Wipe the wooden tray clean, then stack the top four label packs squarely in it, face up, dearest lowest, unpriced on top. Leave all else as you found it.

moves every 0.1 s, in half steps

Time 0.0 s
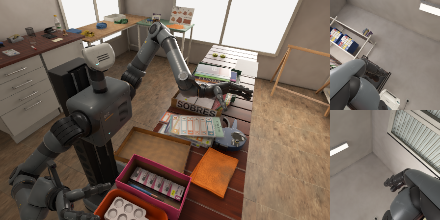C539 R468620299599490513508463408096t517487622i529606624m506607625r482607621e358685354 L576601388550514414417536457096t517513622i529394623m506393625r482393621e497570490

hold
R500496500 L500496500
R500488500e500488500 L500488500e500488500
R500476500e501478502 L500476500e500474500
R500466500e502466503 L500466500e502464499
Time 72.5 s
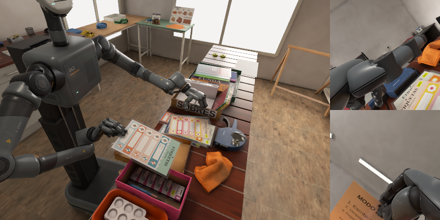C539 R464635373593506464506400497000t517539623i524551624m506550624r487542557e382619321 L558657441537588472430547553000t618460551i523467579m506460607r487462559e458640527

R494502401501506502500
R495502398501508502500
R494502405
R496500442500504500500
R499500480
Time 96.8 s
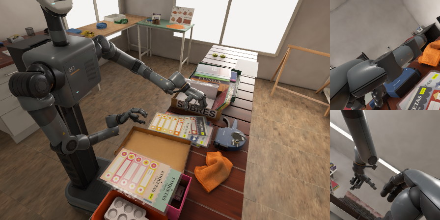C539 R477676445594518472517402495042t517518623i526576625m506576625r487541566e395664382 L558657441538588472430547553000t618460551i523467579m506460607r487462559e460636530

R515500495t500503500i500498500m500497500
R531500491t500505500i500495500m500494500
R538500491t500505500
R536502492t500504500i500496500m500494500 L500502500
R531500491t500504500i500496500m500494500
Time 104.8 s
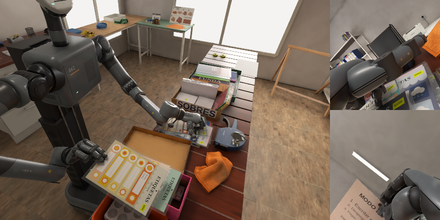C539 R454630341591507460507400497000t517540622i524553624m506550624r486542556e365588319 L556679423547588496412547509000t618460551i523467579m506461606r487462559e452654493

L464502495m500497505
L466504494m500498505
L469502495
L484486499m500501501
L501466502m500504497e509496505
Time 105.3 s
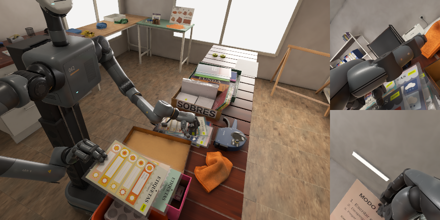C539 R454630341591507460506400497000t517540622i524553624m506550624r486542556e365588319 L549676423547588496412547509000t618460551i523467579m506459611r487462559e447656494

L510450511m500504496e516492510
L504450522500504500500m500502497
L493456541500510500500m500500499
L482460555500514500500m500499500
Rt503526488i499482491 L479460566500518500500
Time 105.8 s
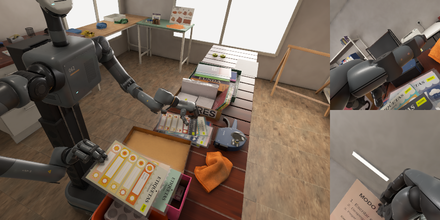C539 R454630341592507460506400497000t517540622i524553624m506550624r486542556e365588319 L548664432546588492413547516000t618460551i523467579m506461607r487462559e448656503

L477462571500518500500
L475462572501518502500
L475464568501518502500
L484476541
hold
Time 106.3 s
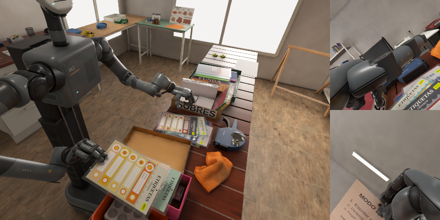C539 R454630341592507460506400497000t517540623i524553624m506550624r486542556e365588319 L543655447545588486416547527000t618460551i523467579m506461607r487462559e442654522

hold
L501502497500500500500
L500500500
L504502498
L525518473500498500500
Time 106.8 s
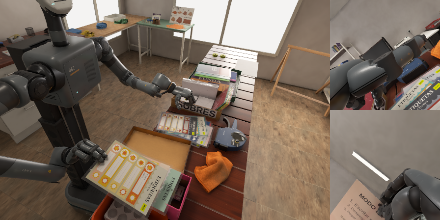C539 R454630341592507460506400497000t517540623i524553624m506550624r486542556e365588319 L544656446545588486416547527000t618460551i523467579m506461607r487462559e443654521

L547534446e536498447
L561542428500496500500e544496434
L561544428500496500500
L554544436500496500500
L543542450
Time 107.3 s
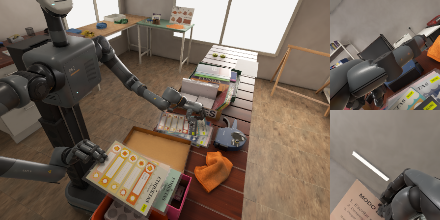C539 R454630341591507460507400497000t517540623i524553624m506550624r486542556e365588319 L558668429544589488415546525000t618460551i523467579m506461607r487462559e453653505

L526544467499498498500
L514546482
L505542493
L502534499
L499526503
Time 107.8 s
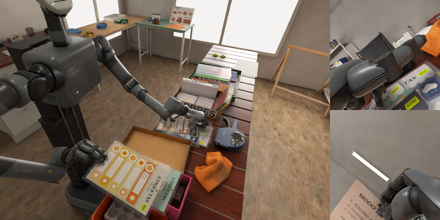C539 R454630341591507460507400497000t517540623i524553624m506550624r486542556e365588319 L561678426545588488415547524000t618460551i523467579m506461607r487462559e453653498

L499518503
hold
Lm500500501
Lm500500502
hold
Lm500500503
L498506501m500501503
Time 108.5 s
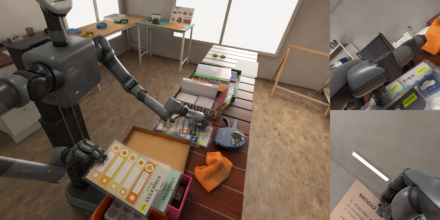C539 R454630341592507460506400497000t517540623i524553624m506550624r486542556e365588319 L561679426545588488415547524000t618460551i523467579m506460607r487462559e453653497

L494504501
L484504503
L475506503
L469508504m500501498
L465508506m500502496
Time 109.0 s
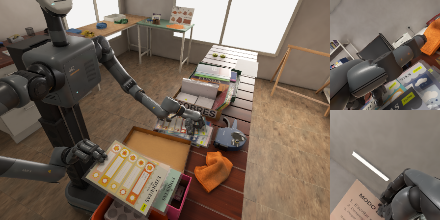C539 R454630341591507460506400497000t517540623i524553624m506550624r486542556e365588319 L556678426545588488415547524000t618460551i523467579m506460608r487462559e450655499

L465508506m500502496e478510519
L469500504m500502496
L486482502m500501498
L502462499m500499501
L509452505m500499503
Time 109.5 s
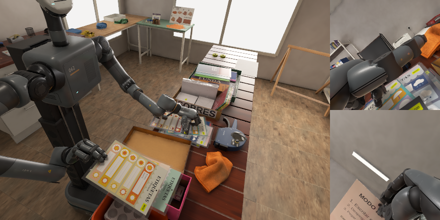C539 R454630341591507460507400497000t517540623i524553624m506550624r486542556e365588319 L551674427545588488415547524000t618460551i523467579m506461605r487462559e447656502

L504450513m500499503
L492452530500502500500
L482458544500504500500
L473460555500504500500
L470460561
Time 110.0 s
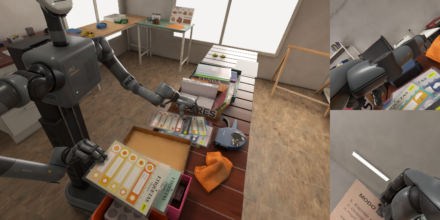C539 R454630341592507460506400497000t517540623i524553624m506550624r486542556e365588319 L548662437545588486416547526000t618460551i523467579m506461607r487462559e446655511

L470460561500504500500e481492562
L472462556e482488560
L482476536
hold
L501502502501500502500
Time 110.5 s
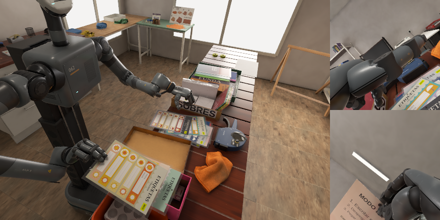C539 R454630341592507460506400497000t517540623i524553624m506550624r486542556e365588319 L543655447545588486416547527000t618460551i523467579m506461607r487462559e442654522

hold
L500500500
hold
hold
L500498500
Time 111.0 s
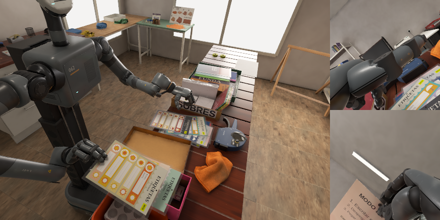C539 R454630341591507460507400497000t517540623i524553624m506550624r486542556e365588319 L543655447545588486416547527000t618460551i523467579m506461607r487462559e442653522

hold
hold
hold
hold
Lt498509512i500499512m500496503
Lt485527537i500484535m500483511r500500501
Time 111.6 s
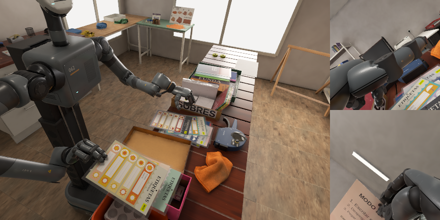C539 R454630341591507460507400497000t517540623i524553624m506550624r486542556e365588319 L543655447545588486416547527000t617464557i523467586m506459609r487462559e443653522

Lt462539556i503453546m500463518r500499504
Lt433540556i505435532m500445515r500498506
Lt415529538i505449512m500456508r500498506
Lt436515517i503470498m500472501r500498504
Li501487497m500484498
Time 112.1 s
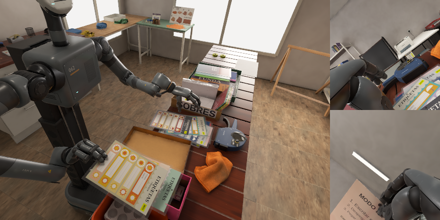C539 R454630341591507460507400497000t517540623i524553624m506550624r486542556e365588319 L543655447545588486416547528096t526513622i529399625m506401626r487460566e443653522

Lt489501500i501492498
Lt494500500
hold
Le513484523
Le527466542
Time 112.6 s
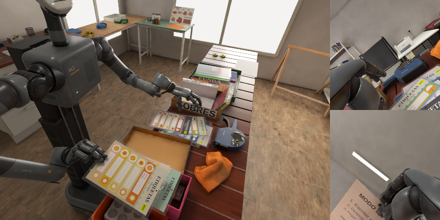C539 R454630341591507460507400497000t517540623i524553624m506550624r486542556e365588319 L543655447545588486416547527096t517513622i529395624m506393625r487460567e444652524

Le534456548
Le533452546
Le533448542
L492500502t500498501i500503501m500502500e524452540
L457498516496500491500t500492502i499508501m500508500e480478545
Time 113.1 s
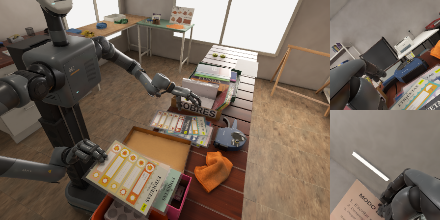C539 R454630341591507460507400497000t517540623i524553624m506550624r486542556e365588319 L541655447546588486417548527096t517512622i529397625m506394625r487460567e452640535

L421494529494500483500t500489502i499511501m500512500
L400492537492502479500t500487501i499510500m500512500
L400488537491502478500m500512500
L402490536493500477500i500505499m500512500e389504542
L403494534493500477500i499508499m500512500e385498538
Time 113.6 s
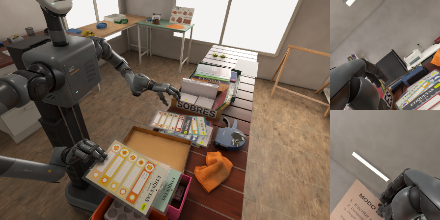C539 R454630341592507460506400497000t517540623i524553624m506550624r486542556e365588319 L516652456562576480428565524068t518497625i527411625m506413625r487460567e427641548

L411498527492500479500t499497498i499509499m500512500e383496525
L416504523492500479500t499492499i499510500m500505500e384494514
L419514517492500475500t499489500i500505500m500505500e390492507
L424524508491498473500t500489500i500505500m500503500e415488503
L427538500491498473500t500497500m500504499
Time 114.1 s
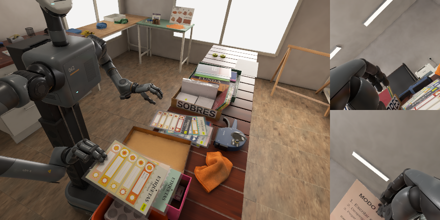C539 R454630341592507460506400497000t517540623i524553624m506550624r486542556e365588319 L495654460578558476444581518046t517486624i526422625m506423625r487460567e400639552

L431546491491498471500t501488499i499509499m500509498r500500498
L435554485490498469500t500498500i500501500m500501500r500501500
L441556480490498469500t500493499i500503500m500502500r500500499
L445556478491498469500t500502500i500497500m500496501r500500501
L451556477492498470500i500498500
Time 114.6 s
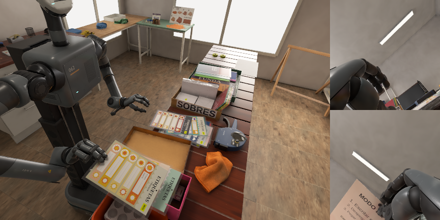C539 R454630341591507460507400497000t517540623i524553624m506550624r486542556e365588319 L479667455591532474469595509038t517480623i526426624m506426624r487460566e397642548

L471552481493498477500
L494546483494500483500
L515542486496500487500
L526536490497500490500
L520522495499500494500
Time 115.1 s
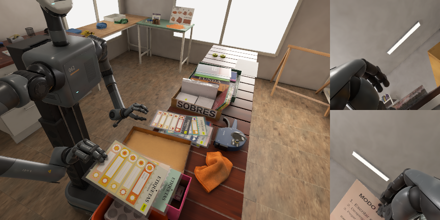C539 R454630341591507460507400497000t517540623i524553624m506550624r486542556e365588319 L480678452595518473483598505041t517482623i526424624m506425624r487460567e402651539

hold
L500500500
hold
L502500499t500497500i500502500m500503500
L520502495t500495500i500504500m500505500
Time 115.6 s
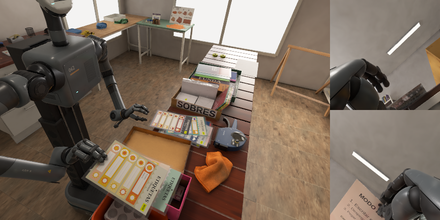C539 R454630341591507460507400497000t517540623i524553624m506550624r486542556e365588319 L480678451595517474484598505039t517481623i526425624m506426624r487460567e403652538

L539502490i500504500
L545500487t500496500i500504500m500505500
L541500489t500497500i500504500m500505500
L535500490t500497500i500504500m500505500e513510485
L530500492t500497500i500504500m500505500
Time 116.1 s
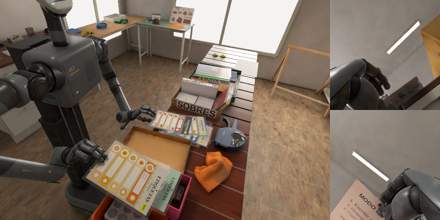C539 R454630341591507460507400497000t517540623i524553624m506550624r486542556e365588319 L491678448595517474484599505026t517475623i525431624m506434624r487460567e409655535

L517500494t500497500i500504500m500505500
Lt500497500i500504500m500505500
Lt500496500i500504500m500505500
Li500504500m500505500
Lt500496500i500504500m500505500
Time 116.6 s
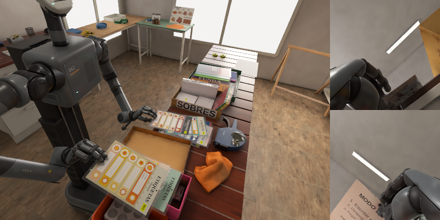C539 R454630341591507460507400497000t517540623i524553624m506550624r486542556e365588319 L493678448595517474483598505015t517471623i525437624m506441625r487460567e410655534

Lt500496500i500504500m500505500
Lt500496500i500504500m500505500
L499496503t500496500i500505500m500505500
L496486502t500496500i500505500m500504500
L495474503499500498500t499496500i500505500
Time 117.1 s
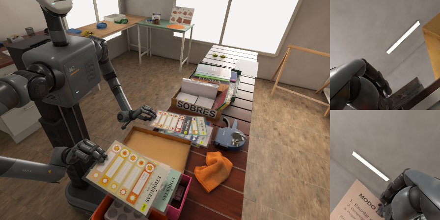C539 R454630341591507460507400497000t517540623i524553624m506550624r486542556e365588319 L492677448595517473483598505003t517465624i524444625m506448625r487460567e409655534

L492464502498500496500t499496500i500505500
L490458503498500496500t500495498i500502499m500503498
L488448503497500495500t502484494i499507497m500509495r500500498
L485438505498500492500t504473487i499512493m500515491r500500497
L481432502497500490500t504471486i499514493m500516491
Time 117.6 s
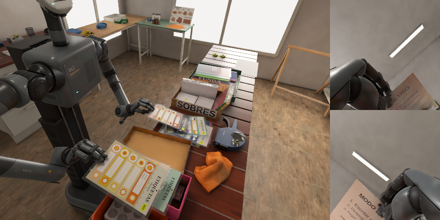C539 R454630341592507460506400497000t517540623i524553624m506550624r486542556e365588319 L489662449596512473488599504000t517461622i524447624m506450624r487460565e408652539

L481434498497500490500i499514493r500500497e487492511
Rt503526488m500484489 L481448480r500500497
L482464458498500496500i499515493
L483480433r500500497
L482494417500502500500
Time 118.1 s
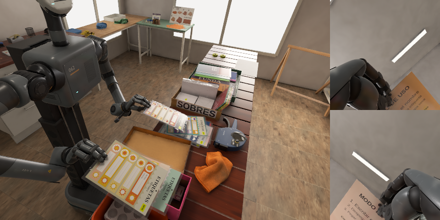C539 R454630341591507460507400497000t517540623i524553624m506550624r486542556e365588319 L484652438596508473492600502000t517460622i524447624m506450624r487460560e406654535

L481498409501502502500
L481498409502502504500r500499497e496534427
L481498409502502504500e493530426
L480498412502502504500e497524426
L481498409502502504500e501518424
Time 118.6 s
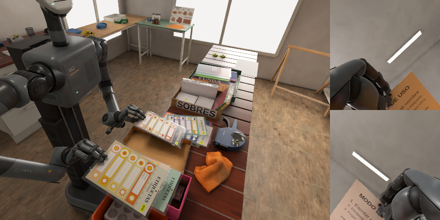C539 R454630341591507460507400497000t517540623i524553624m506550624r486542556e365588319 L479652414595511472489599504000t517460622i524447624m506450624r487459557e406663515

L481498409502502504500r500499499e501514424
L481500411502504504500e501510424
L482498417
L488498448501502502500
hold
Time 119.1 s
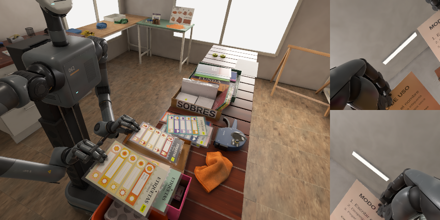C539 R454630340591507460507400497000t517540623i524553624m506550624r486542556e365588319 L476651394595513471487599505000t517460622i524447624m506450624r486458556e406665497

hold
L500500504
hold
hold
L501522497501500506500
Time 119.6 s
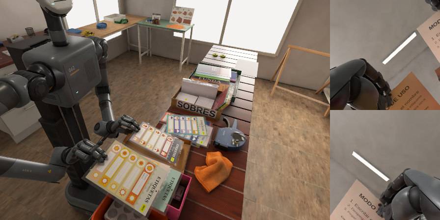C539 R454630341591507460507400497000t517540623i524553624m506550624r486542556e365588319 L476652394595514471487599505000t517460622i524447624m506450624r486458556e406665497

L503542496503498510500
L504548498503498510500
L502546499503498510500
L501538497504500513500
L499526498506500517500
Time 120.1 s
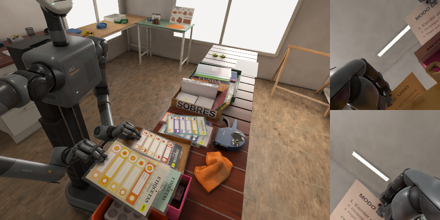C539 R454630341591507460507400497000t517540623i524553624m506550624r486542556e365588319 L476664394593525472476597508000t517461622i524447623m506450624r486458556e405665495

L500518500507500519500e467496496
L498518501506500522500
L498514501507500523500
L498510501507500523500
L498510501508500525500
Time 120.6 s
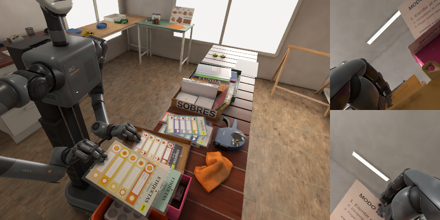C539 R454630341591507460507400497000t517540623i524553624m506550624r486542556e365588319 L475669394586545475457589513000t517462623i524449623m506450624r486458556e396664494

L498510501507498523500t505471486i499512494m500515490r500499500e469494491
hold
L500502500501500506500
hold
hold
Lt504477490i499508496m500513493
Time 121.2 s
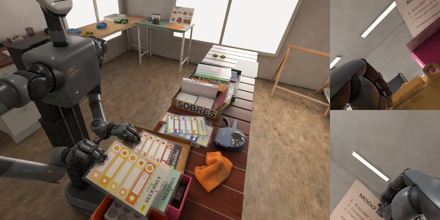C539 R454630341591507460507400497000t517540623i524553624m506550624r486542556e365588319 L475670394582552476450585515000t517463623i524450623m506449624r486457556e392663493

Lt501492498i500503499m500505498
Lt500501500i500499500m500499500
Lt500501500i500499500
Lt500501499i500498500m500497500
L500498500500500500500t500501499i500497500m500497500
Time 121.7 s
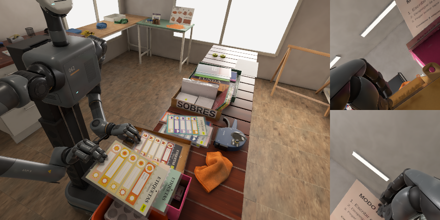C539 R454630341591507460507400497000t517540623i524553624m506550624r486542556e365588319 L475670394581553476449585515002t517466623i524448623m506447624r486457556e392663493

Lt500505499i501493500m500492500r500501502
Lt500511500i501486501m500486500r500501505
Lt500512501i501486502m500485501r500501505
Lt500508501i501489502r500501505
Lr500501505
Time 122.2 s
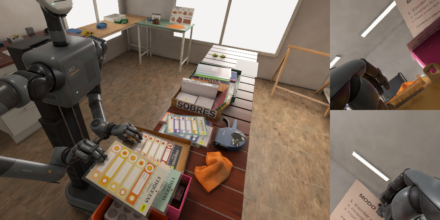C539 R454630341591507460507400497000t517540623i524553624m506550624r486542556e365588319 L475670394581553476449585515029t516477623i525432625m506430625r487458562e392663493

L498502501t500502500r500501504
Lt501502500i500499500r500501503
Lr500501502
hold
Le530506512
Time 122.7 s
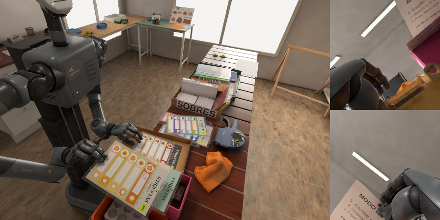C539 R454630341591507460507400497000t517540623i524553624m506550624r486542556e365588319 L475670394581553476449585515031t517478623i526430625m506430625r487460566e392663493

Le561512521
Le578512523
Le580510519
Lt499501500e583504515
Le585498510
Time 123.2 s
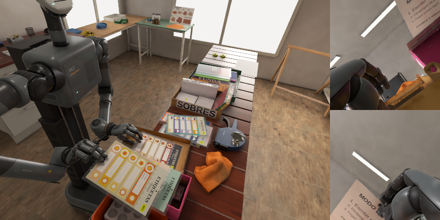C539 R454630341591507460507400497000t517540623i524553624m506550624r486542556e365588319 L475670394581553476449585515032t517478624i526430625m506430625r487460567e411665498

Le588494507
Le585490501
L501500502502500504500e572488498
L504500500504500513500e532492498
L504500498507500523500
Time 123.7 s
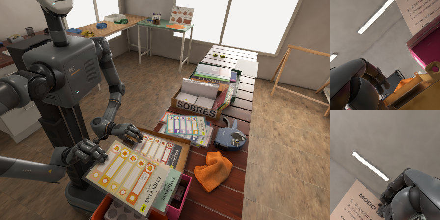C539 R454630341591507460507400497000t517540623i524553624m506550624r486542556e365588319 L476670394578559477444581517032t516479624i526430625m506430625r487460567e429663499

L504502498509500529500t500499500
L504508500509498529500
L505510497509500527500
L508512498509500527500
L508512498509500527500
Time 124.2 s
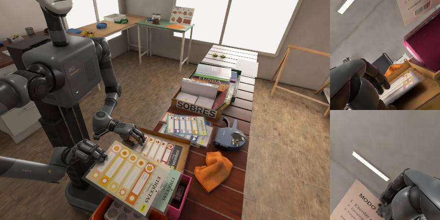C539 R454630341591507460507400497000t517540623i524553624m506550624r486542556e365588319 L477674394559579483425562523031t517478624i526430625m506430625r487460567e424664497

L506510499509500527500
L504506498508498525500e492502484
L502506499506498522500
L498504501505500520500t500503501
L491504504506500517500t500505501
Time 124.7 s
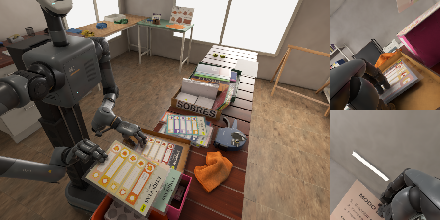C539 R454630341591507460507400497000t517540623i524553624m506550624r486542556e365588319 L476676394541590488413543526027t517474623i526430625m506430625r487460567e421665493

L485504505506500513500
L483502506503500510500t500507501
L483500506t500508501
L485494505499500498500t500508501
L485480505497500484500t500507501
